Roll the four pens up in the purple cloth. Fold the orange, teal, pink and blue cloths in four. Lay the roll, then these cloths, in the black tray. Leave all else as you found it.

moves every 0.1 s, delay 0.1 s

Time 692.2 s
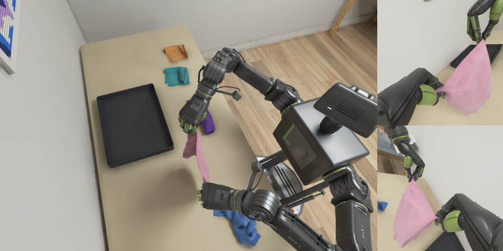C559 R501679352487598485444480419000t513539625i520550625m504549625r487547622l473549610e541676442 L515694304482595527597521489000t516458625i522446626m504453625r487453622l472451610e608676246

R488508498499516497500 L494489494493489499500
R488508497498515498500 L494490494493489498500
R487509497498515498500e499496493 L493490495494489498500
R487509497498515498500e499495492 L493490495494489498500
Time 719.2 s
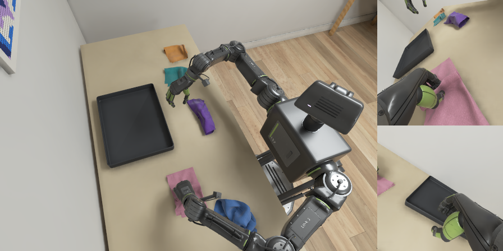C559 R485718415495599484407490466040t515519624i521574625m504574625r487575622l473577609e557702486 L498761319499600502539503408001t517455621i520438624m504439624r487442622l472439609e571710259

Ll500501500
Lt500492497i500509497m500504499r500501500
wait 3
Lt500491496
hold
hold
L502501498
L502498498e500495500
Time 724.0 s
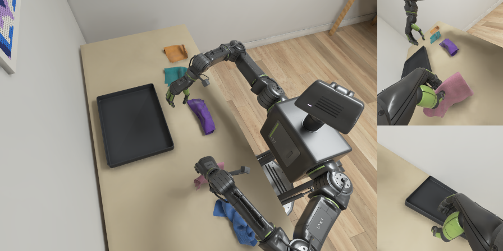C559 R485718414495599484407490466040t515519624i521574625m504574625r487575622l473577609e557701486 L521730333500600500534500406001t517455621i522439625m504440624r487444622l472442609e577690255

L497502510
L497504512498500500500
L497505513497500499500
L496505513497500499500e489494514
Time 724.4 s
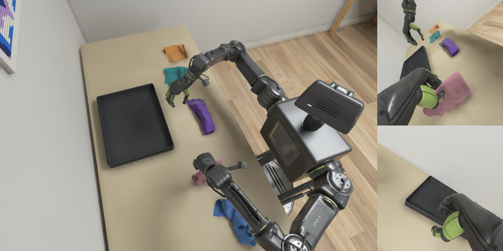C559 R485718414495599484407490466040t515519624i521574625m504574625r487575622l473577609e557701486 L519732338501600498534498406001t517455621i522439625m504440624r487444622l472442609e574690258

L496506512497500499500t500490496
L497506512496500499500
L497508512496500499500m500504499
L497509511495500499500
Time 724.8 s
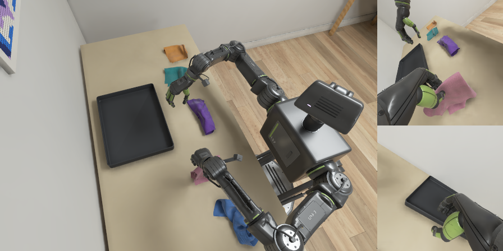C559 R485718414495599484407490466040t515519624i521574625m504574625r487575622l473577609e557701486 L517735344503600492534492406001t517455621i522439625m504440624r487444622l472442609e569688264

L497509511495500498500
L497509511495500498500
L497510510495500498500i499510497
L497510510495500498500
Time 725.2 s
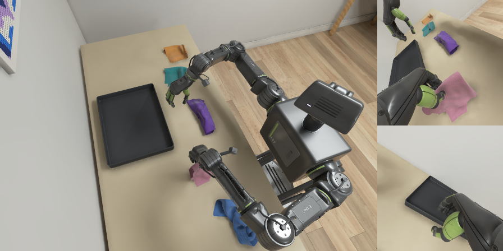C559 R485718415495599484407490466040t515519624i521574625m504574625r487575622l473577609e557701486 L515740349506599484533483407000t517456621i521439625m504441624r487444622l472442609e563687273

L497510511495500498500r500501500l500501500
L497509511494500499500t500489496
L498509510494500499500
L498510510495500498500e491497521
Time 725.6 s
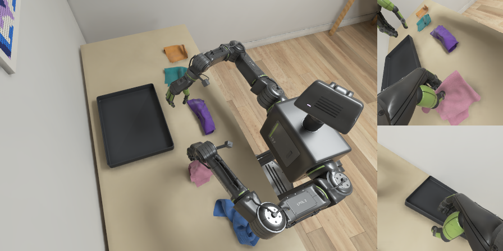C559 R485718414495599484407490466040t515519624i521574625m504574625r487575622l473577609e557701486 L514744353508597476533475409000t517456622i521440625m504441624r487444622l472442609e560687279

L497510510495500498500m501504499
L497510510495500498500t500488495i499511496
L497510510495500498500r500501500
L497510510494500499500l500501500
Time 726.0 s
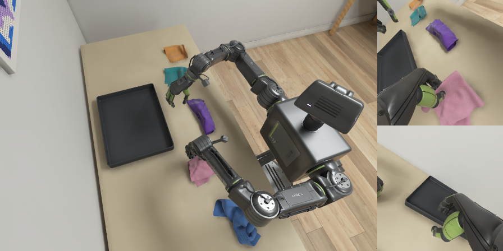C559 R485718414495599484407490466040t515519624i521574625m504574625r487575622l473577609e557701486 L512749357512594469532467411000t517456622i521439625m504441625r487444622l472442609e557687288

L498509509495500499500e493508519
L499508508496500499500e493511517
L499508507496500498500e494511517
L498507507496500498500e494510519
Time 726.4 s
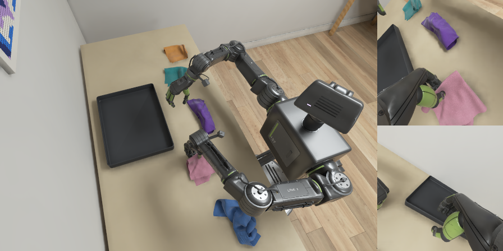C559 R485718414495599484407490466040t515519624i521574625m504574625r487575622l473577609e557701486 L511753361514591462531459414000t517456622i520440625m504441625r487445622l472443609e554690296

L498507507496500499500e495509518
L498506508496500499500e496510518
L499506508497500499500e496511517
L499505507497501500500e497510515
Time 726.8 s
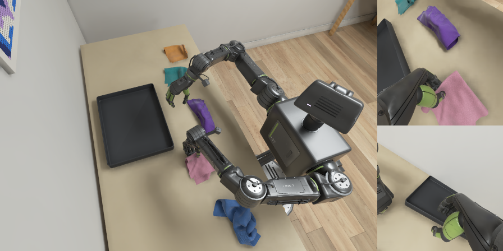C559 R485718415495599484407490466040t515519624i521574625m504574625r487575622l473577609e557701486 L510757364516588456530453417000t517456622i520440625m504442625r487445622l472443609e551696304

L499503506498500500500e497509514
L498502506499500499500e498507514
L499502506499500499500e498507514
L499501504499500500500e499506510
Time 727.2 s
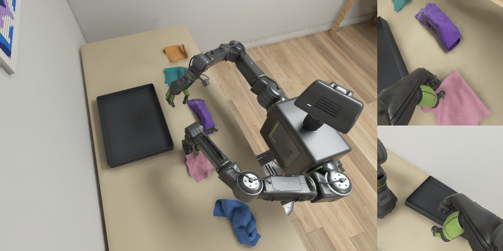C559 R485718414495599484407490466040t515519624i521574625m504574625r487575622l473577609e557701486 L509758367517587454529451418000t517456622i520440625m504442625r487445622l472443609e551698308

L500500503e498507508
hold
L501499500
hold
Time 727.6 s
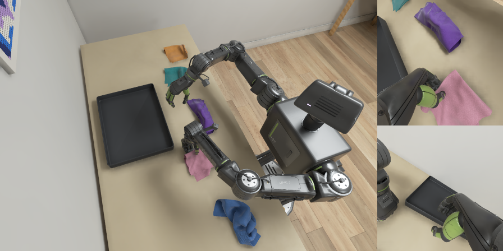C559 R485718414495599484407490466040t515519624i521574625m504574625r487575622l473577609e557701486 L508758368517587453529450418000t517456622i520440625m504441625r487445622l472443609e551701311

hold
L501499500502500501500t500488495
L501498500505500502500t500489496i500510497
L501498500508500503500t500494498i500508498m500502499r500499500l500498500
L500499501510500504500t499506501i500501499m500498500r500494500l500494500
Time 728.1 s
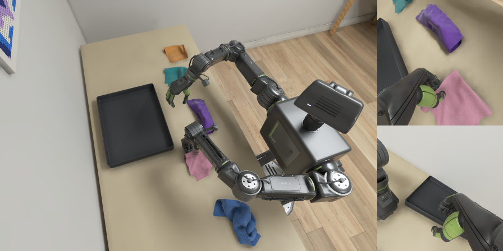C559 R485718415495599484407490466040t515519624i521574625m504574625r487575622l473577609e557701486 L508758369515589457530455416000t517456622i521439625m504441625r487445622l472443609e551702307

L500499501511500504500t498513502i500498500m500495500r500491500l501493500
L500498502511500504500t498515502i500496500m500495500r500492500l500493500
L500498502510500504500t499513502i500493501m500494501r500493500l500493500
L500498501511500504500m500495500r500495500l500494500
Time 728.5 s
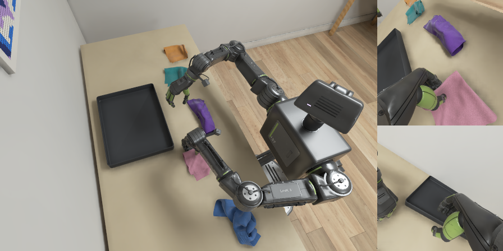C559 R485718414495599484407490466040t515519624i521574625m504574625r487575622l473577609e557701486 L508758370511595470532469411013t515466624i521438625m504437625r487437622l473436609e551704300

L500498501512500505500t500504500i500496500m500496500r500496500l500495500
L500498501511499505500t500504500i500496500m500496500r500496500l500495500
L500498502511499504500
L500498502510500503500t500503500i500497500m500497500r500497500l500497500
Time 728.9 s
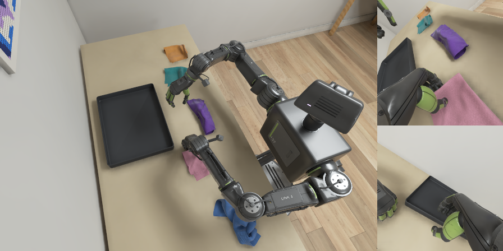C559 R485718414495599484407490466040t515519624i521574625m504574625r487575622l473577609e557701486 L507758372504599487534486407027t515474625i521432625m504432625r487432622l472430609e553709292

L500498502508500503500r500498500
L500498502506500502500t500502500i500498500m500498500r500497500l500498500
L500498503503500501500t500502500r500498500
L499497505t500502500i500498500m500498500r500498500l500498500
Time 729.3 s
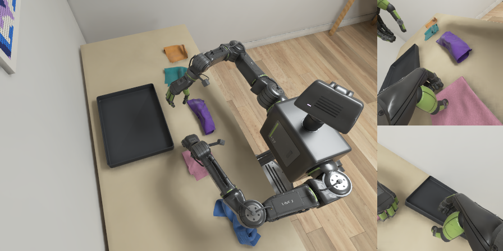C559 R485718414495599484407490466040t515519624i521574625m504574625r487575622l473577609e557701486 L506758373500600499534499406033t515477625i521429625m504429625r487428622l472427609e555713288

L499495505t500502500
L499495504e498493505
L500494504i500499500l500499500
L500493503
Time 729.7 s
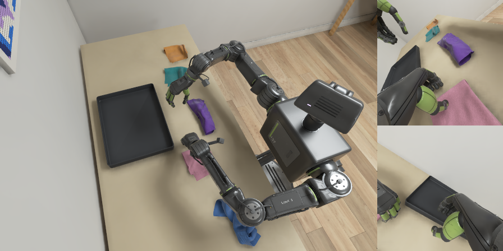C559 R485718415495599484407490466040t515519624i521574625m504574625r487575622l473577609e557701486 L506757376500600500534500406037t515479625i521427625m504427625r487427622l472425609e554712290

L501490501
L501486499501500501500
L501484498502500501500
L502483498
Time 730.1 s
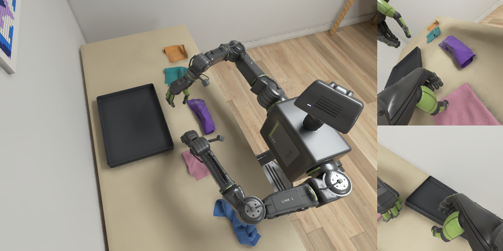C559 R485718415495599484407490466040t515519624i521574625m504574625r487575622l473577609e557701486 L505753376500600500534500406037t515479625i521427626m504427625r487427622l472424609e554710290

L502482498502500501500
L502482497
L503481492501499501500
L504480487501498501500
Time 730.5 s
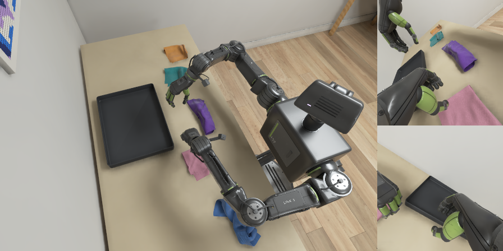C559 R485718414495599484407490466040t515519624i521574625m504574625r487575622l473577609e557701486 L506746376499600503534503406037t515479625i521427626m504427625r487427622l472424609e554707288

L504481483502496500500
L505484480502495500500
L505486478501495500500
L505488478500495500500e509490482
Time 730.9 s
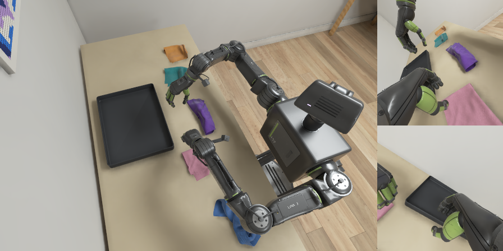C559 R485718414495599484407490466040t515519624i521574625m504574625r487575622l473577609e557701486 L507738369498600505539506408037t515479625i521427626m504427625r487427622l472424609e557704281

L505489478501494500500
L505490479501494500500
L504491482500495500500
L503494486500497500500
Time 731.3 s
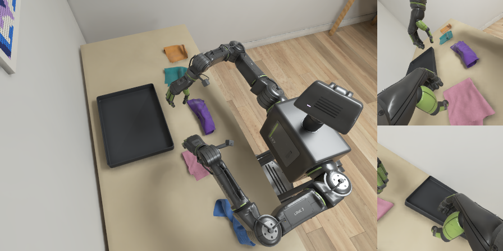C559 R485718414495599484407490466040t515519624i521574625m504574625r487575622l473577609e557702486 L508734360497600506547507412037t515479625i521427626m504427625r487427622l472424609e561701273

hold
L501498498
hold
hold
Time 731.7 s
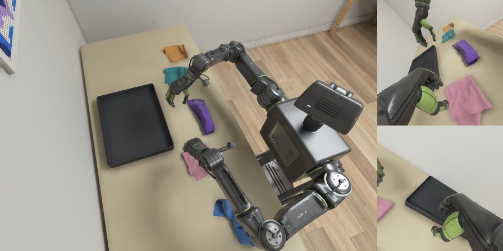C559 R485718414495599484407490466040t515519624i521574625m504574625r487575622l473577609e557702486 L509732356497600506549507413037t515479625i521427626m504427625r487427622l472424609e563701270

hold
L501503504
L500507510499501500500
L499511517498503499500
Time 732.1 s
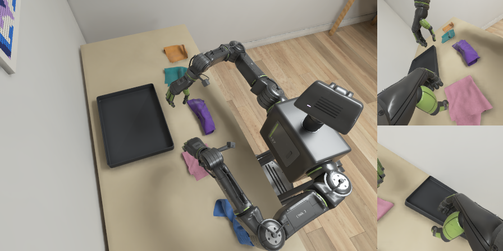C559 R485718414495599484407490466040t515519624i521574625m504574625r487575622l473577609e557702486 L509733357497600506549506413037t515479625i521427626m504427625r487427622l472424609e562701271

L498514521497504499500
L498517522497504499500
L498518521497503498500
L499519518497503498500
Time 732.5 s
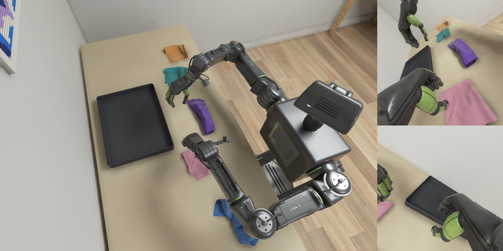C559 R485718415495599484407490466040t515519624i521574625m504574625r487575622l473577609e557702486 L507741367500600501544501410037t515479625i521427626m504427625r487427622l472424609e557703281

L500521514497502499500
L501519509497501499500e495503512
L501517506498501499500
L501516504498501500500
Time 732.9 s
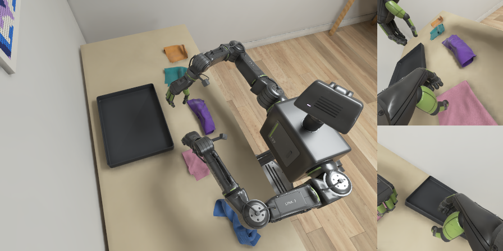C559 R485718414495599484407490466040t515519624i521574625m504574625r487575622l473577609e557701486 L507749372502600497541496409037t515479625i521427626m504427625r487427622l472424609e555705286

L502518503498501500500
L502514502
L501512501
L501509500500500500500
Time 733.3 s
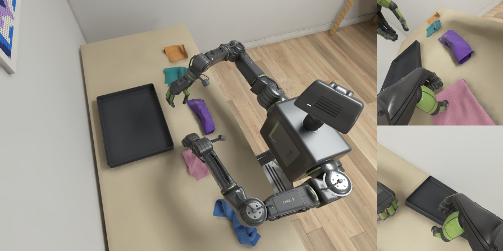C559 R485718414495599484407490466040t515519624i521574625m504574625r487575622l473577609e557701486 L507757373502600495541494409037t515479625i521427626m504427625r487427622l472424609e554709289

L501507499
L501505499
L501505500
L501504500
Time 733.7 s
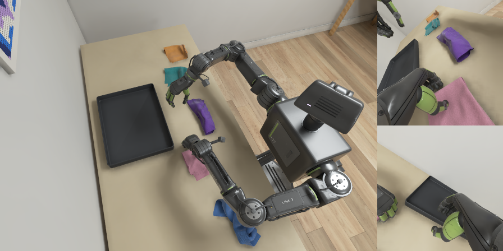C559 R485718414495599484407490466040t515519624i521574625m504574625r487575622l473577609e557701486 L507760373502600494540494409037t515479625i521427626m504427625r487427622l472424609e554711289

L501503500
L501502499
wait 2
L501502498t501496499i500501500m500501500r500506500l500506500
L502502497t501491499i500504500m500502500
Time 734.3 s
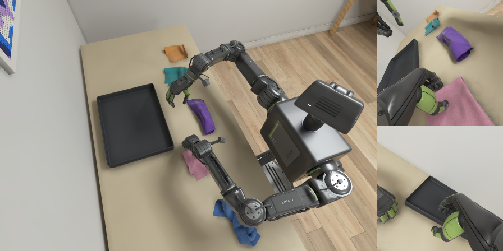C559 R485718414495599484407490466040t515519624i521574625m504574625r487575622l473577609e557701486 L507760373502600495540494409037t515480625i521427625m504427625r487428622l472425609e554712289

L502502497t501485497i500507499m500503499
L502502496t501487497m500503499l500502500
Lt501484496i500510498m500506499r500502500l500503500
L503501497t501488496i500509498r500503500
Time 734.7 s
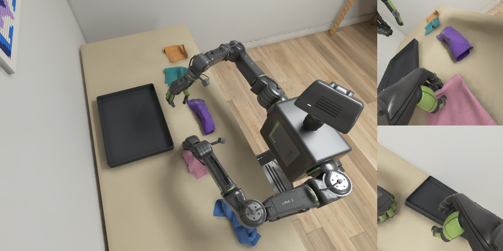C559 R485718415495599484407490466040t515519624i521574625m504574625r487575622l473577609e557701486 L508761373502600495541495409020t516466622i521432625m504430624r487432622l472430609e555712288

L503501497m500505499r500503500l500503500
L502500497t501494499i500506499m500504500r500504500l500504500
L502500497
L502500497m500503499r500503500l500503500
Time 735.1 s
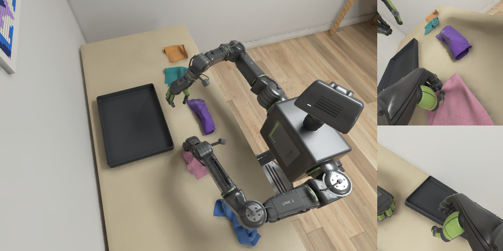C559 R485718414495599484407490466040t515519624i521574625m504574625r487575622l473577609e557701486 L508761372502600495540494409004t517457620i521439624m504436624r487436622l472435609e555712287

L502500497t500495498i500506498m500504499r500503500l500503500
L502500497t500494498m500504499r500503500
L503500497
L503500497i499506499m500503500l501501500
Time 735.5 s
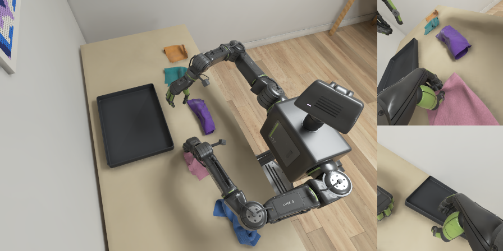C559 R485718414495599484407490466040t515519624i521574625m504574625r487575622l473577609e557701486 L508761371502600495540494409001t517456620i521440624m504438624r487440622l472438609e555712286

L502500497i499506499r500501500l500501500
L502500496t500495498i499507498m500503499r500501500l500502500
Lt500494498i500507498m500503499r500502500l500502500
L502500497t500493498i500508498m500503499
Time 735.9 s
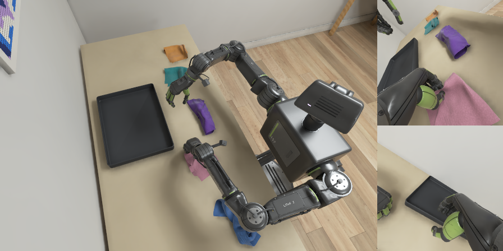C559 R485718414495599484407490466040t515519624i521574625m504574625r487575622l473577609e557701486 L509761370502600495540494409001t517456620i520440624m504440624r487441622l472440609e556712285

hold
Lm500503499r500502500l500501500
Lt500492497i500509497m500504499l500502500
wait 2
Lr500501500
hold
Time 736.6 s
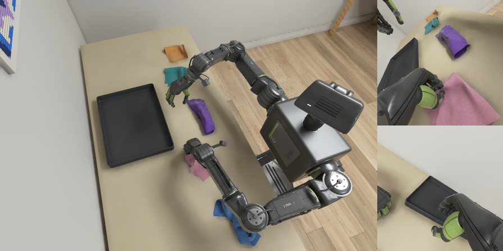C559 R485718414495599484407490466040t515519624i521574625m504574625r487575622l473577609e557701486 L509761369502600495541494409000t517455621i521440625m504441624r487444622l472442609e556712285

hold
R501499499498500500500 L501498500
R501499499497500499500t500501500 L502495499
R502500499496500498500t500500501i500499500 L502490498i499510497m500504499
R502500498495500498500t500501500i500501500r500499500l500499500 L502487497
R502500498494500498500t500505499i500498500m500498500 L502486496501500501500t500491497l500501500e501492496
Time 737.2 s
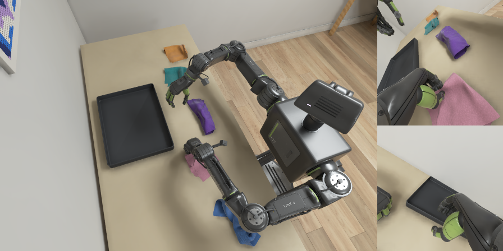C559 R485719414497598480406490466040t515520624i521574625m504574625r487575622l473577609e558702486 L509759369502600494540494409000t517455621i521441625m504441624r487444622l472442609e556711284

R502500497494499498500t500501500i500501500m501500500 L502486496r500501500e501491496
R502500497494499498500t500499500i500499500m500499500 L502486495501500500500m501504498e502493495
R502501497494499498500t500499500i500501500l500499500 L502486495501500500500t500490496i499511496r500502500l500501500e501495497
R503501496494499498500t500499500i500499500 L502484494502501501500e503494493
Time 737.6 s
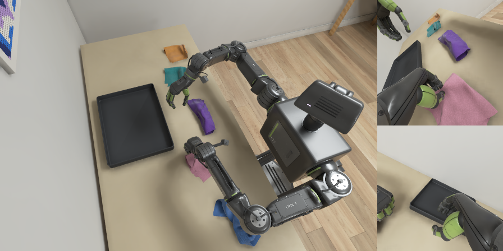C559 R486719413500596471406490466038t515521624i521574625m504574625r487574622l473576609e559703487 L510754367502600496541495409000t517455621i521440625m504442625r487445622l472443609e556708282

R503501496493499497500i500501500r500499500l500499500 L503482493
R503502495493500497500t500504500i500498500m500499500 L503481490502500501500
R503502495493500497500t500501500m500498500r500498500l500499500 L503480489502500501500
R503501494493499497500t500505500m500499500 L504481488503501501500
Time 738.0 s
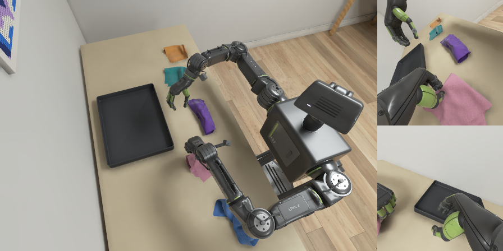C559 R487721411504592460406490467036t515522624i521573625m504573625r487573622l473575609e561704488 L510746364500600499540499408000t516455621i520440625m504442624r487447622l472444609e559704277

R503501494492499497500t500499500i500498500m500499500l500498500 L504481488503502501500
R503502494492499497500t500503500i500499500 L504481487503501501500
R503502494493499497500t500499500i500498500m500499500r500499500 L504481487502501501500
R504501494493499497500t500504500i500499500 L503481487502501501500
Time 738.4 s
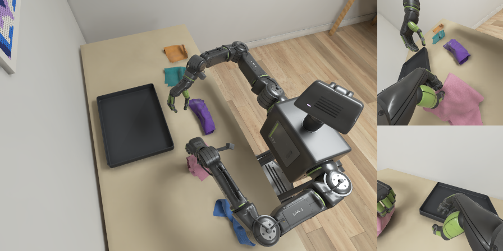C559 R488722408509586450406490466032t515524624i521571625m504572625r487572622l473574609e562704488 L511738359499600503538503408000t516455621i520440625m504442624r487447622l472444609e561703272

R504501493493500496500t500499500m500498500r500499500l500499500 L503481488503501501500
R503501493492500496500t500503499i500499500m500499500 L503480488503501501500
R503501492491499497500t500499500i500501500m500501500r500499500l500499500 L502480487503501502500
R504501492491499497500t500499500i500499500m500499500 L501479487503501501500
